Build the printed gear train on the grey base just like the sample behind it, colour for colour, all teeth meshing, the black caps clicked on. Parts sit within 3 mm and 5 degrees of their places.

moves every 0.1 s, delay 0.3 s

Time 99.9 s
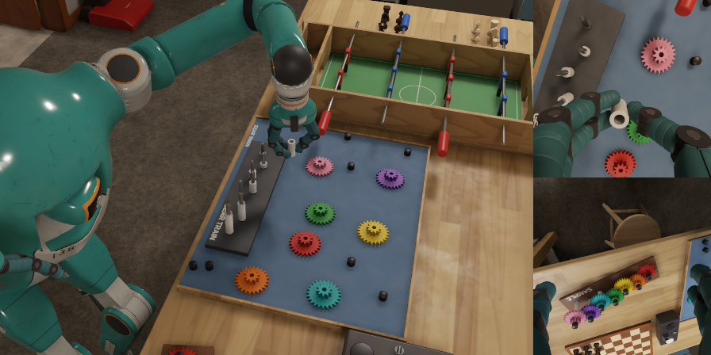C544 R416675361526596511538480590126t500425646i512574647m488574647e337646326 L511703477504598519600495506006t500512645i512490646m488488646e496658539

L475503486e507500486
L484503491
L491503495
L496502497
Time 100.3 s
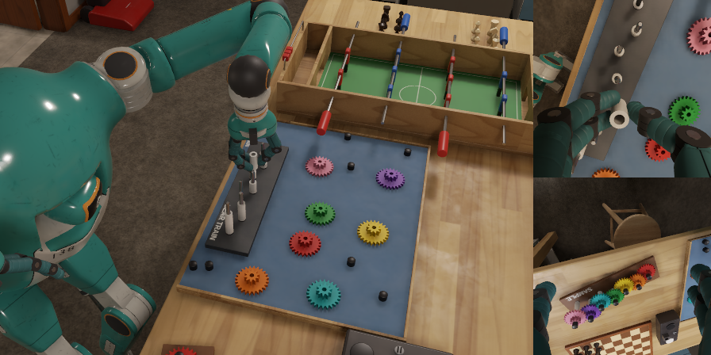C544 R416676361526596511538480590126t500425646i512574647m488574647e337646326 L492703467503598518600496506006t500512645i512490646m488488646e501658530

L499501499500499501500
L500500500
hold
L500501500
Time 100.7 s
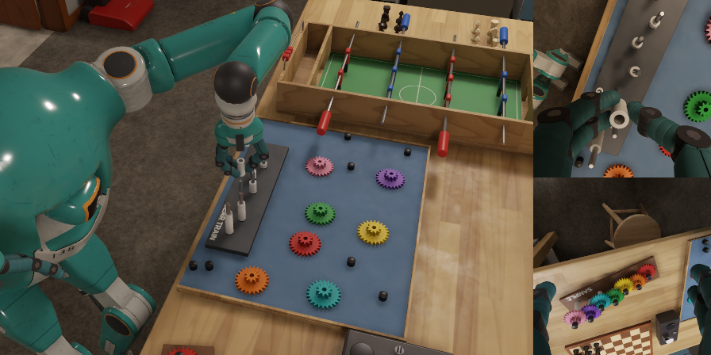C544 R416676361526596511538480590126t500425646i512574647m488574647e337646326 L487704465502599517600497506006t500512645i512490646m488488646e502659527

L499507500499500500500
L499513501498500501500
L500513501
L500511500
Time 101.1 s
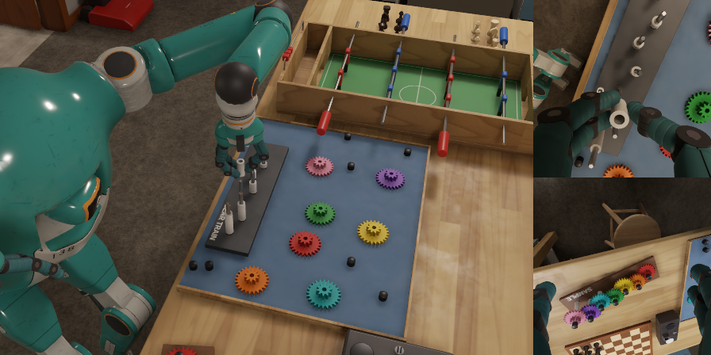C544 R416676361526596511538480590126t500425646i512574647m488574647e337646326 L487705465501599517600498507006t500512645i512490646m488488646e502659527

L500514499
L500519500
L500528500
L500533500
